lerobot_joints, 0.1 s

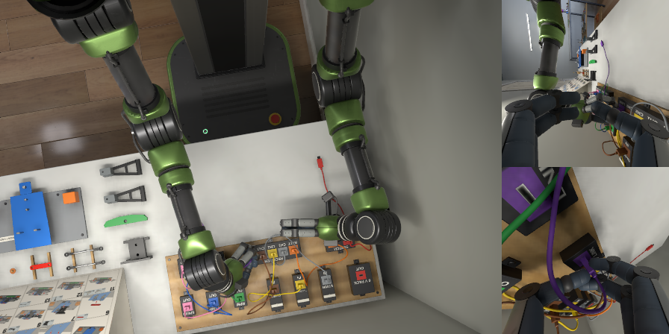R joints -9 20 80 11 -73 -138, 597 -32 40, -20 57 -80, -86 28 42, 0, tips 0 -3 125, 12 13 133, -12 -4 125. L joints 2 15 92 37 -108 -92, 524 44 155, -15 -96 -25, 10 24 -97, 14, tips 0 16 130, 12 -15 130, -12 -15 130. Torso joints 647. Base. Camera 461 -22 1401, -7 2 -100, 18 98 0
{"right_j1.pos": -9.2, "right_j2.pos": 19.5, "right_j3.pos": 80.1, "right_j4.pos": 11.3, "right_j5.pos": -73.4, "right_j6.pos": -137.5, "right_grip.pos": 0, "right_thumb_x.pos": 0.0, "right_thumb_y.pos": -2.7, "right_thumb_z.pos": 124.9, "right_index_x.pos": 11.5, "right_index_y.pos": 12.9, "right_index_z.pos": 132.6, "right_middle_x.pos": -11.5, "right_middle_y.pos": -3.5, "right_middle_z.pos": 125.0, "left_j1.pos": 2.4, "left_j2.pos": 14.8, "left_j3.pos": 92.3, "left_j4.pos": 37.3, "left_j5.pos": -108.4, "left_j6.pos": -91.6, "left_grip.pos": 11, "left_thumb_x.pos": 0.0, "left_thumb_y.pos": 16.1, "left_thumb_z.pos": 129.6, "left_index_x.pos": 11.5, "left_index_y.pos": -14.9, "left_index_z.pos": 130.3, "left_middle_x.pos": -11.5, "left_middle_y.pos": -14.9, "left_middle_z.pos": 130.4, "t1.pos": 646.6, "forward.pos": 0.0, "left.pos": 0.0, "turn_left.pos": 0.0}

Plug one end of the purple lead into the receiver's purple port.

{"right_j1.pos": -9.3, "right_j2.pos": 19.4, "right_j3.pos": 78.6, "right_j4.pos": 11.5, "right_j5.pos": -72.0, "right_j6.pos": -138.0, "right_grip.pos": 0, "right_thumb_x.pos": 0.0, "right_thumb_y.pos": 16.6, "right_thumb_z.pos": 107.5, "right_index_x.pos": 11.5, "right_index_y.pos": -15.0, "right_index_z.pos": 114.3, "right_middle_x.pos": -11.5, "right_middle_y.pos": -14.2, "right_middle_z.pos": 116.9, "left_j1.pos": 2.4, "left_j2.pos": 15.0, "left_j3.pos": 92.2, "left_j4.pos": 37.3, "left_j5.pos": -108.4, "left_j6.pos": -91.6, "left_grip.pos": 11, "left_thumb_x.pos": 0.0, "left_thumb_y.pos": 16.3, "left_thumb_z.pos": 129.7, "left_index_x.pos": 11.5, "left_index_y.pos": -15.1, "left_index_z.pos": 130.5, "left_middle_x.pos": -11.5, "left_middle_y.pos": -15.2, "left_middle_z.pos": 130.5, "t1.pos": 646.0, "forward.pos": -0.1, "left.pos": 0.0, "turn_left.pos": 0.0}
